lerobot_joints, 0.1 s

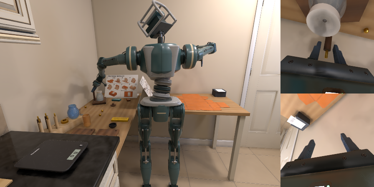R joints 107 49 -109 59 -97 68 -137, 647 -477 372, 41 -25 -88, 52 85 0, 80. L joints 81 62 -120 49 71 -52 -88, 457 717 141, 4 59 -81, -100 8 1, 37. Torso joints 498. Base. Camera -1065 82 536, 96 7 -28, 6 -100 -3
{"right_j1.pos": 106.7, "right_j2.pos": 48.8, "right_j3.pos": -109.4, "right_j4.pos": 59.1, "right_j5.pos": -96.6, "right_j6.pos": 68.2, "right_j7.pos": -136.5, "right_grip.pos": 73, "left_j1.pos": 80.8, "left_j2.pos": 61.9, "left_j3.pos": -120.4, "left_j4.pos": 48.8, "left_j5.pos": 71.1, "left_j6.pos": -52.2, "left_j7.pos": -88.0, "left_grip.pos": 33, "t1.pos": 498.4, "forward.pos": 0.0, "left.pos": 0.0, "turn_left.pos": 0.0}

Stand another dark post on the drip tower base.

{"right_j1.pos": 106.7, "right_j2.pos": 48.8, "right_j3.pos": -109.4, "right_j4.pos": 59.1, "right_j5.pos": -96.5, "right_j6.pos": 68.2, "right_j7.pos": -136.5, "right_grip.pos": 73, "left_j1.pos": 88.4, "left_j2.pos": 66.5, "left_j3.pos": -118.9, "left_j4.pos": 55.4, "left_j5.pos": 68.4, "left_j6.pos": -59.0, "left_j7.pos": -90.7, "left_grip.pos": 33, "t1.pos": 498.5, "forward.pos": -0.1, "left.pos": -0.1, "turn_left.pos": 0.0}
